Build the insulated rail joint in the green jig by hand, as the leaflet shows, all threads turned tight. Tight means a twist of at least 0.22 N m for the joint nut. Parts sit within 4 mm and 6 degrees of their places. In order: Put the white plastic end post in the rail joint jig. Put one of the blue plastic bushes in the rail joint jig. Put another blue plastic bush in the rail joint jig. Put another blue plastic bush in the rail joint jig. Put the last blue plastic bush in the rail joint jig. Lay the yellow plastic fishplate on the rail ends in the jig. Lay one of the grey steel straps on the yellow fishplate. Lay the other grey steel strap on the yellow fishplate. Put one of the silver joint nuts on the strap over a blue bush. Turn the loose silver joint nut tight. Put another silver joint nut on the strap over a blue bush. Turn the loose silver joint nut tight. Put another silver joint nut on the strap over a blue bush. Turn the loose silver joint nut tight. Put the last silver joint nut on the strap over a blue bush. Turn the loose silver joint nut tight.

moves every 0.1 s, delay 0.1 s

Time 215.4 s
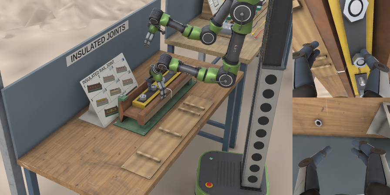C533 R506795879470595506466495406050t500466646i512533647m488532646e599767844 L515824770501600500437501577106t500561646i512437647m488437647e609776732

Lt500505499
hold
Lt500502499
L502499503
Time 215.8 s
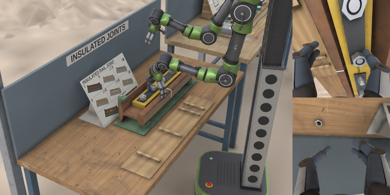C533 R507795879470595506466495406050t500466646i512533647m488532646e599767844 L516824771500600499437501577111t500565646i512437647m488437647e609776732

L506499512t500501499
L512500522
L523500522
L532500514t500498500
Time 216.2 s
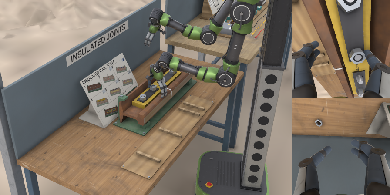C533 R506795879470595506465495406050t500466646i512533647m488532646e599767844 L517824776500600499436501577114t500568644i512437647m488437647e609776732

L534500497t500496501
L528500481t500494502
L513500470t500493502
L497501466t500492502
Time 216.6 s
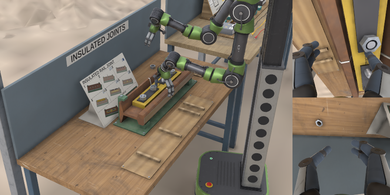C533 R507795880469595506465495406050t500466646i512533647m488532646e599767845 L528824775500600500437500578114t500568644i512437647m488437647e618776729

L479501472t500494502
L468501483
L467500502
L474500518t500505499
